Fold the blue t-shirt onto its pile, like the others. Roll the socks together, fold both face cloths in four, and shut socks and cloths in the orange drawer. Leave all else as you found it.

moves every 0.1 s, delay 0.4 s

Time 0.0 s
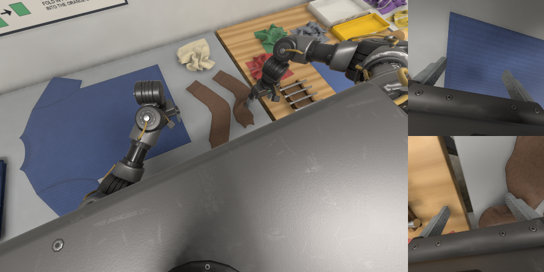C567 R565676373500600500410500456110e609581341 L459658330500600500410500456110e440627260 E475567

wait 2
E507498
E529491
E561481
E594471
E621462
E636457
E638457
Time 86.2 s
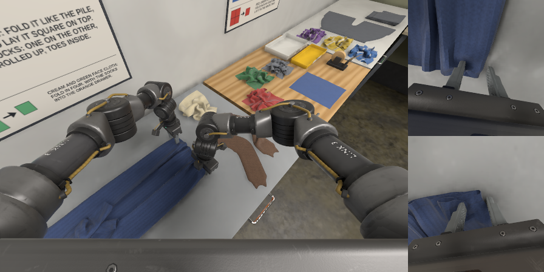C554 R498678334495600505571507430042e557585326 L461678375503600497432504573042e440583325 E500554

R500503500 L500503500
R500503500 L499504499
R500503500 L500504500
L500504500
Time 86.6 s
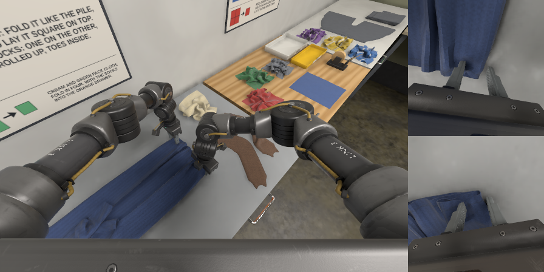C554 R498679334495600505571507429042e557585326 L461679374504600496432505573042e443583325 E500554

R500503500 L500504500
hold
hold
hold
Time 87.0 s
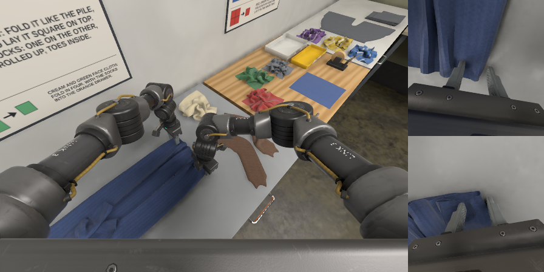C554 R498680334495600505571507430041e557586326 L461680375504600496432505573042e446584325 E500554

R500503500499500500494 L500504500500500500494
R499503501 L501504499
R499503501499500500490 L501503499500500501488
R499503501500500500490 L501503499
R499504501499500499492 L500504500501500500494
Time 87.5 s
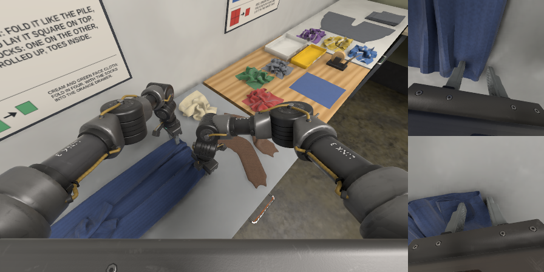C554 R498680335495600505571508430041e557586326 L461680375504600496432505573042e448584325 E500554

L500504499
R499503501499500500493 L500504499500500500493
L500504499
R500504501499500500493 L501504499500500501493
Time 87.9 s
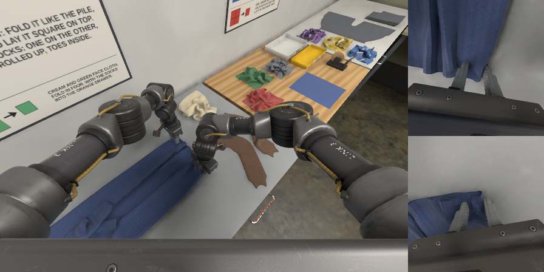C554 R498680335494600506571508430031e557586326 L462680374504600496432505573030e446584325 E500554

hold
R499504501499500499493 L500504499500500500493
R499503502500501499494 L501504498500500500494
R499504502
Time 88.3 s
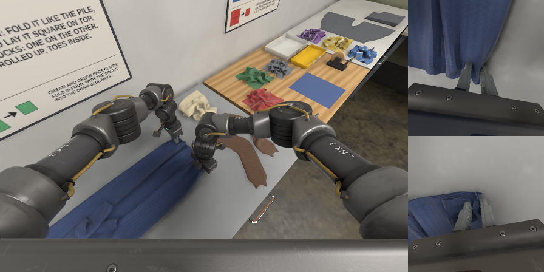C554 R497679335495600505571508430019e557586326 L462680374504600496432506573018e443584325 E500554

R499504502499500500500 L500504499500500500495
R500503501
hold
hold
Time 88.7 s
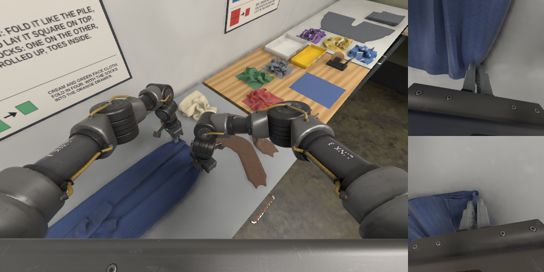C554 R497679336495600505570507429006e555586326 L463680374504600497432505573005e441585325 E500554

hold
R500496500498500500500 L498497499501499501500
R500488499496500499500 L497489498503498501500
R499481499495501498500 L494482497504498500500
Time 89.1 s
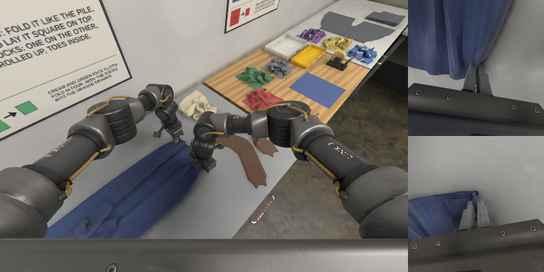C554 R496679336495600505570507429007e555586326 L463680373504600497432505573004e440585325 E500554

R497477496495501499500e495481507 L492477495504498499500
R494473493496500500500e495476508 L490472492504499498500e456490497
R490470490497500501500e495473508 L488470488505500496500e451483497
R485468485498500502500e492470507 L484468484504500495500e447477495
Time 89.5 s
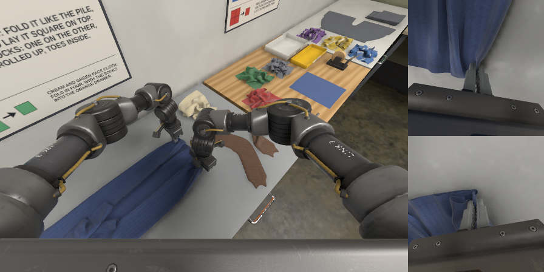C554 R496677335496600502570504429005e554584326 L462677372503600499431502572004e432585325 E500554

R481466482498500502500e489467507 L479466480504500495500e447470493
R479467480497500502500e487472504 L477467478504500495500e448471489
R479469479497500502500e487479502 L478470478503500494500e453480484
R481473481498500502500e486476501 L480473480503500495500
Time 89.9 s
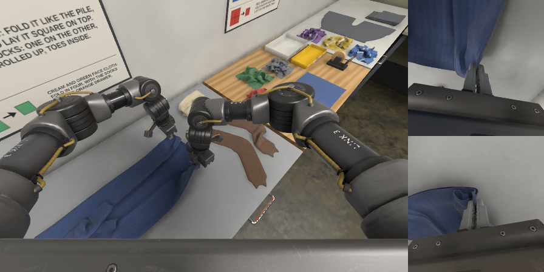C554 R493664332495600496570500428005e552574329 L457664368507599508430499571004e413581323 E500554

R482476483e484477500 L481475481503500496500
R483478483499500501500e483482499 L482477482504500496500
R482479482e485481497 L482479483504500495500
R482480483499500501500e482479497 L482480483503500495500
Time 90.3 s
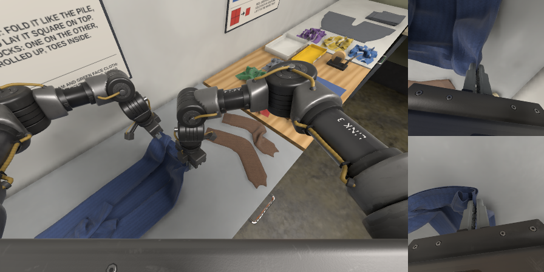C554 R485649323492599493570500428005e548562331 L448650359514598514430500571004e391570318 E500554

R482482483498499501500e483484497 L482483482503501496500
R482484482e483489495 L482485482504500496500
R483487483499500501500e485492496 L484487484504500496500
R490492490 L490492489
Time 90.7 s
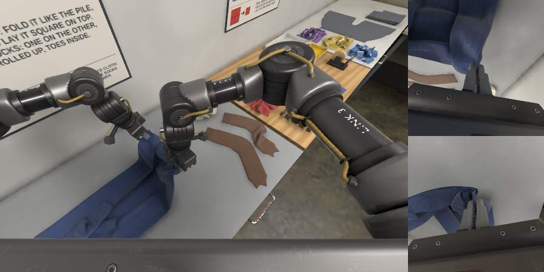C554 R477639315491599492570501428005e541552331 L440640351521596521430500571004e376565309 E500554

R497497497 L497497497
hold
hold
hold
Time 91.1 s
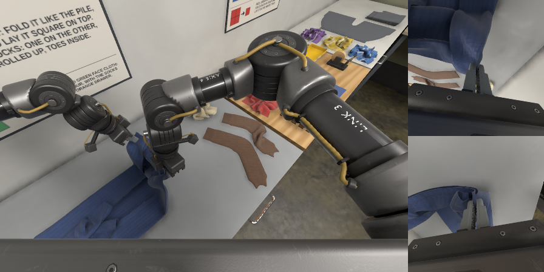C554 R469633308490599490570500429005e533546329 L433633344526593526430500571004e364562297 E500554

R500500499
R499500498 L499500498
L499500499
hold
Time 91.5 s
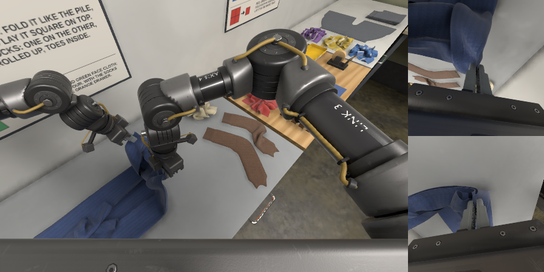C554 R469632308490599490570500429005e532546328 L432633343526593526430500571004e362562296 E500554

R501500500 L500500500
hold
hold
hold
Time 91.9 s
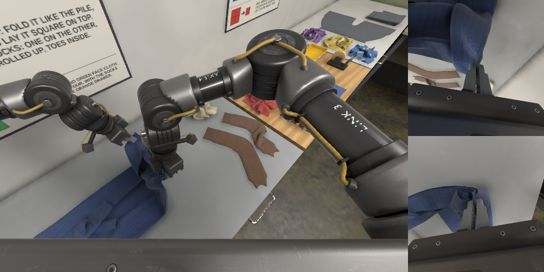C554 R469632308490599490570500429005e533546328 L432633343526593526430500571004e362562296 E500554

R501500500 L501500500
R502500500 L502500501 B500500502
R502500500500501500500 L502500501 B500500504
R501500500 L502499501500501500500 B500500505
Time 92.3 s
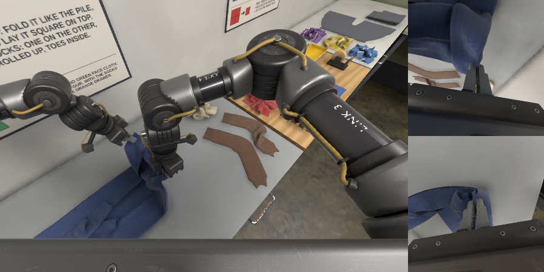C554 R469632308490599490570500429005e533546328 L432633343526593526430500571004e362562296 E500554

R501500500 L503499501 B500500506
R503500501 L504500502 B500500508
R504500501500501500500 L505500503500501500500 B500500510
R505500501500502500500 L506500503 B500500511
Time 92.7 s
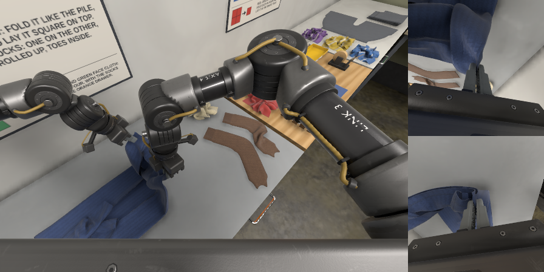C554 R469633308490599490570500428005e533546328 L433633344526593526430500571004e362562296 E500554

R506499501500502500500 L508500503500502500500 B500500511
R506499502500502500500 L509500504 B500500512
R507500502500502500500 L511499505500502500500 B500500514
R508500502500502500500 L511499505500503500500 B500500515
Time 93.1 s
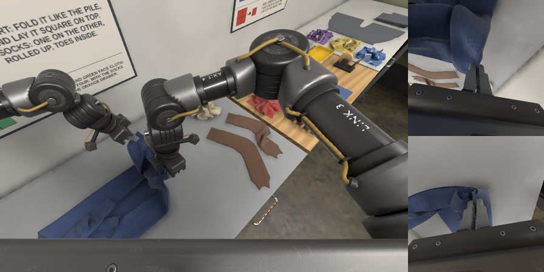C554 R471633308490599491569500427005e535546329 L435633345526593525431500573004e364562298 E500554

R508500502500503500500 L512500505500503500500 B500500516
R509500502500503500500 L513500506500503500500 B500500517
R510500502500503500500 L514500506501503500500 B500500518
R511499502500503500500 L515500506501503500500 B500500518
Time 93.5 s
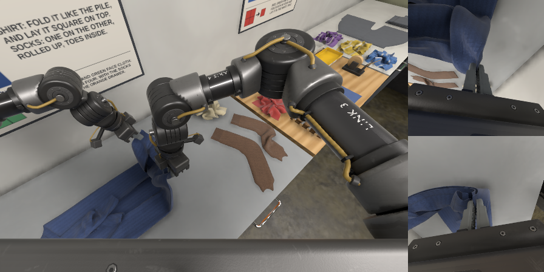C554 R474633309489599491566500425005e537546329 L439633347527593524434500575004e367563302 E500554

R511499503500504500500 L516500506500503500500 B500500519
R512500503500504500500 L517499507500504500500 B500500521
R512500502500504500500 L518499506500504500500 B500500522
R513500502500504500500 L518500506500504500500 B500500522
